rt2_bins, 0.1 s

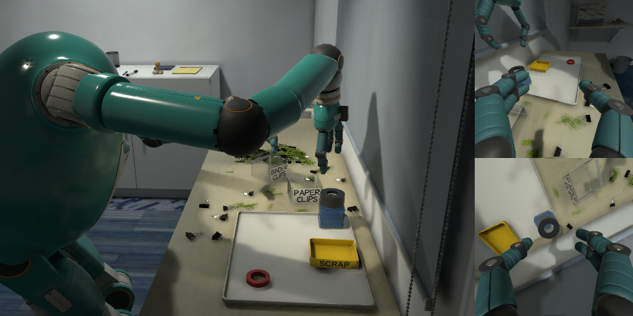R 600 -230 182, 17 17 -97, 64 73 24, 68, tips 0 -43 146, 12 42 147, -12 42 147. L 476 -58 156, -2 -97 -24, -99 5 -12, 80, tips 0 49 145, 12 -48 147, -12 -48 147. Base. Camera 129 -1133 558, 25 90 -35, 96 -27 -2

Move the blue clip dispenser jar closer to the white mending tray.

0 132 129 118 119 135 141 118 128 128 128 128 128 128 128 128 128 127 113 115 129 133 124 92 128 128 128 128 128 128 128 128 128 128 128 128
